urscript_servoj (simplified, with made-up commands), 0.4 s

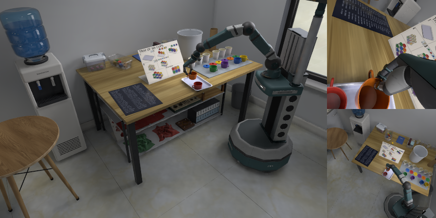R joints 10 35 85 31 5, 691 -90 850, -12 7 -99, 96 -23 -14, 0, tips 16 41 124, 22 53 125, 5 53 125. Torso joints 477. Base. Camera 919 1623 1678, 0 -83 -56, -100 3 -4
servoj([0.1699, 0.6148, 1.4796, 0.5380, 0.0787])
rq_move(255)
set_thumb([0.016, 0.041, 0.124])
set_index([0.022, 0.053, 0.125])
set_middle([0.005, 0.053, 0.125])
set_torso([0.477])
set_base([0.000, 0.000, 0.0000])

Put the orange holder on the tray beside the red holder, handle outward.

servoj([0.1754, 0.6613, 1.5190, 0.4531, 0.1072])
set_thumb([0.017, 0.054, 0.119])
set_index([0.021, 0.044, 0.121])
set_middle([0.005, 0.048, 0.123])
set_base([0.000, 0.000, -0.0004])
